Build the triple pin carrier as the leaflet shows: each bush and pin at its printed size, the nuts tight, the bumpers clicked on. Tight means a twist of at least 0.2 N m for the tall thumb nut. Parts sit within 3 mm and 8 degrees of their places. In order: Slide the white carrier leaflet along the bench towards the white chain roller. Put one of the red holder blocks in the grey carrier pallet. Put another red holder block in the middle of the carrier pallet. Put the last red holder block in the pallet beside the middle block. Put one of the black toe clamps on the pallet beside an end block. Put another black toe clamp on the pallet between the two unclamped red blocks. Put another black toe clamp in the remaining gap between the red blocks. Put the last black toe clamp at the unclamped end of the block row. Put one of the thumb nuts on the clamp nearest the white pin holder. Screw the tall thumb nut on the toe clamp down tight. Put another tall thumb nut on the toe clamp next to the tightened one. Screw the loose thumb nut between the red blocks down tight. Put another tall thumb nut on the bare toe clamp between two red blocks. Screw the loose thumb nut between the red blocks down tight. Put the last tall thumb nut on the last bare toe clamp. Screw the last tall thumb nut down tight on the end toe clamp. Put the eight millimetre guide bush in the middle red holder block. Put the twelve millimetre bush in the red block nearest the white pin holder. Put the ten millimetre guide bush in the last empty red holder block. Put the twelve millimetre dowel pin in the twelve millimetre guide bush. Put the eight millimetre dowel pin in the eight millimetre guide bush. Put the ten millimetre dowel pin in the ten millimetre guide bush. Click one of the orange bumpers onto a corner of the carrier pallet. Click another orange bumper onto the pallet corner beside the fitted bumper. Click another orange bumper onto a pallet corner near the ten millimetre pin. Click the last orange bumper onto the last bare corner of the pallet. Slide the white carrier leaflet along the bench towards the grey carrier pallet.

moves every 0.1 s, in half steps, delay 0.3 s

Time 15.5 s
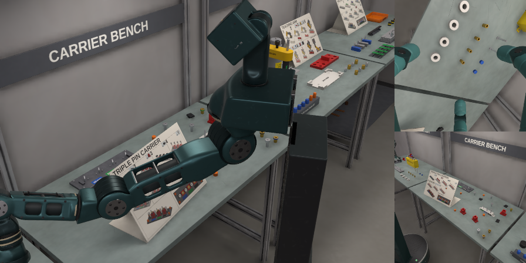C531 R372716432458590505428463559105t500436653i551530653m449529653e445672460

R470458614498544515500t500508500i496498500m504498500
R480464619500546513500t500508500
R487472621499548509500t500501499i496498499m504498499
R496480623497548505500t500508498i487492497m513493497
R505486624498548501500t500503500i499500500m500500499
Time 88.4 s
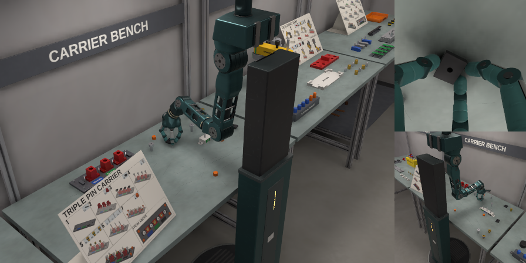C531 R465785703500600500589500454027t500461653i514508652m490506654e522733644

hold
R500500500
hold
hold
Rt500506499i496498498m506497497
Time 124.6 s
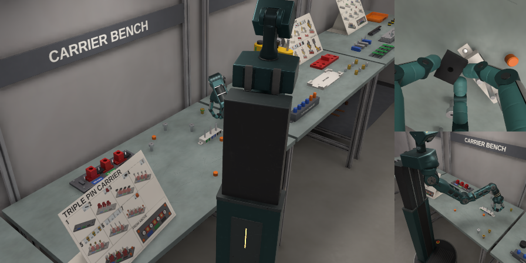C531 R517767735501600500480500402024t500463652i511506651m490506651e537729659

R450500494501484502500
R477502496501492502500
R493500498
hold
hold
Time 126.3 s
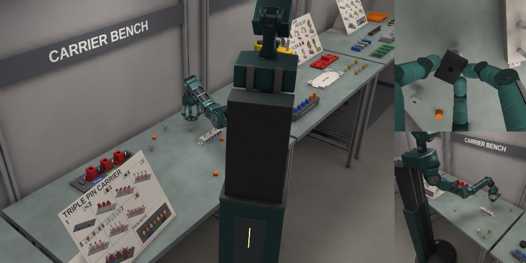C531 R485768729500600500511500401024t500463652i511506651m490506651e524726658

B508501572
R500500498 B509501575
B509501577
B509501578
R500498500500498500500 B509501577
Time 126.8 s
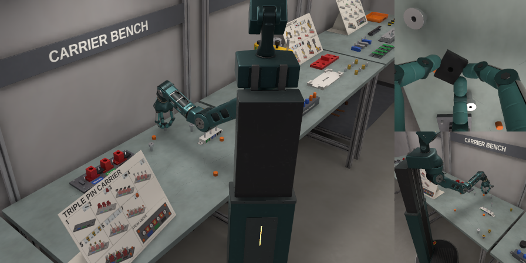C531 R447768708500600500538500408024t500463652i511506651m490506651e503726650

B509501575
B508501572
B508501566
B507501560
B506501553
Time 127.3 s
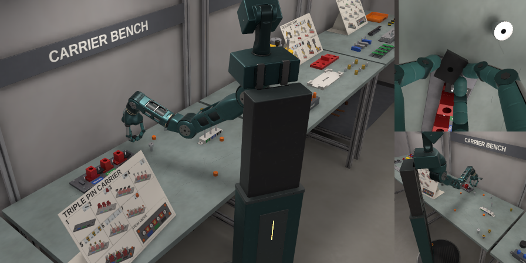C531 R418768679500600500562500422024t500463652i511506651m490506651e489726640

R502500501 B505500544
B504500535
B503500525
R501498503500502500500 B501500515
R503498504m503497498
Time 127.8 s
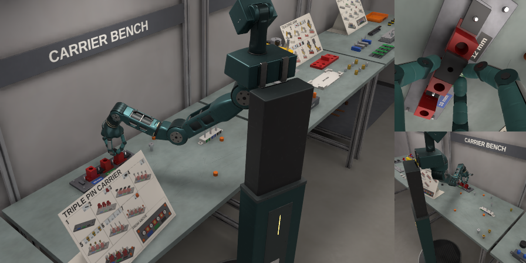C531 R402768652500600500577500436024t500463652i511506651m490506651e478726628

Rm503497498
Rm503497499
Rm503497499
Rm503497498
Rm503497498
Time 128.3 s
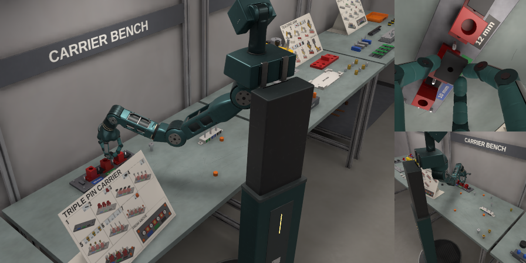C531 R400768647500600500579500438024t500463652i511506651m490506651e476726624

Rm503497498
Rm502497498
Rm502497498
Rm502497498
R503500504i499498499m503497499
R507500516500502500500i499498499m502497499
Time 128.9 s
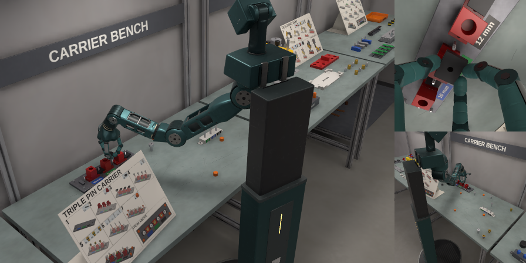C531 R400768647500600500579500438024t500463652i511506651m490506651e476726624

R510500524500504500500i499498499m503496499
R506504517i499498499m503496498
R503508506i499498499m503496498
R502506501i499498499m502496498
Ri499498499m502496498
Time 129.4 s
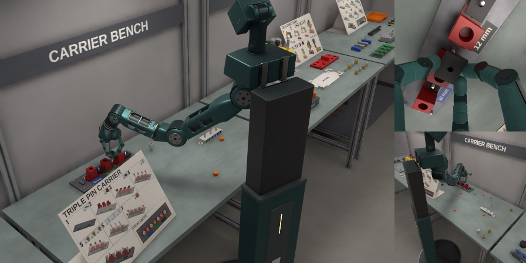C531 R401768650500600500578500437024t500463652i511506651m490506651e477726626

Ri499498499m502496498
Ri499498499m502496498
R501502498i499498499m502496498
R500514496504500500500i499498499m502496498
R498524495506502501500i499498499m502496498
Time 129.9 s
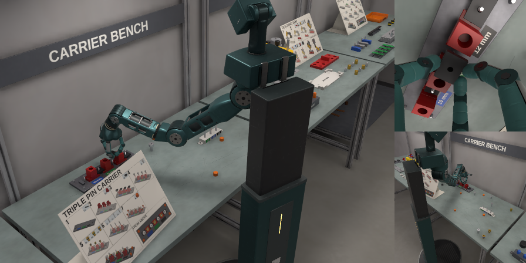C531 R401769651500600500577500437024t500463652i511506651m490506651e478727626

R497522496i499498499m502496498
R498514499i499498499m502496498
R500512500i499498499m502496498
R502512501i499498499m502496498
R500514500i499498499m502496498
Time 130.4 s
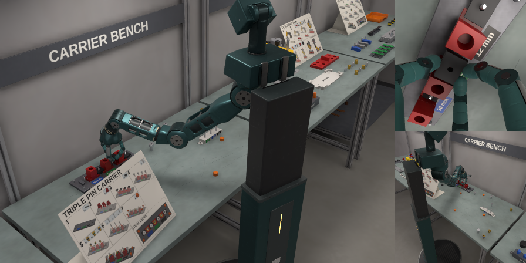C531 R401774650500600503577502436024t500463652i511506650m490506651e478728625

R500516500i499498499m502496498
R500516500i499498499m502496498
R500514500i500498499m502496498
R500510500t500506498i500498499m502496498
R502508501i500498500m502496499
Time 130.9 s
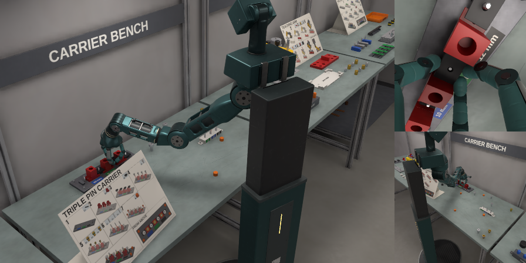C531 R401778650500600503577502436024t500463652i511506650m490506651e479729625

Ri499498500m502496499
R500500500i499498500m502496499
Ri499498499m502496498
Ri499498499m502496498
R500500500t500504499i499498499m501497499
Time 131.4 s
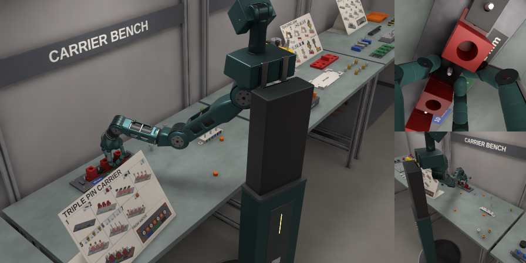C531 R401780650500600503577502436024t500463652i511506651m490506651e479729625

Rt500501500i500499500m500499500
Rt500499500i501500500m499500500
Rt500499500i502501500m498501500
Rt500498500i503501500m498501500
Ri503502500m497502500
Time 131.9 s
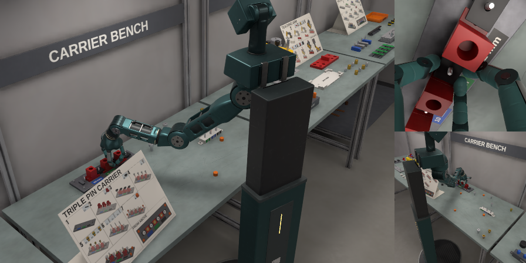C531 R401780650500600503577502436025t500462652i511506651m490506651e479729625

Rt500494500i509505501m491505501
Rt500489500i518511501m482511501
Rt500492500i519511501m480511501
Rt500497500
Rt500502500i507504501
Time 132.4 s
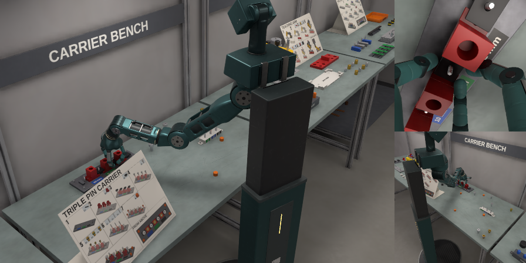C531 R401780650500600503577502436044t500455652i521512651m480511652e479729625

Rt500504500
Rt500504500
Rt500504500
Rt500505500
R500492500
